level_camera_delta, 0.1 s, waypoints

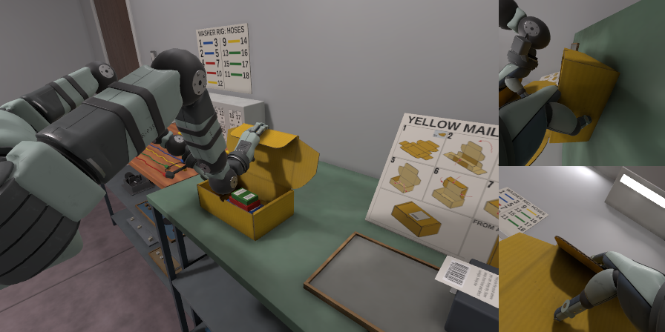R 2 285 790, 40 37 84, 28 -92 27, 81, tips 13 -11 103, 18 92 103, 3 92 105, -11 93 102. L -121 440 797, 44 88 14, -65 21 73, 3, tips 10 -34 102, 17 -49 105, 3 -50 105, -11 -52 102. Base. Camera 1317, -3 41 91, 100 6 0

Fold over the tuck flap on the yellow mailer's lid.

R505514506500500500496t500500500i499493502m501495501r500495501 L496520501500500503497t508464475i499524488m501513494r501507498 B500500500
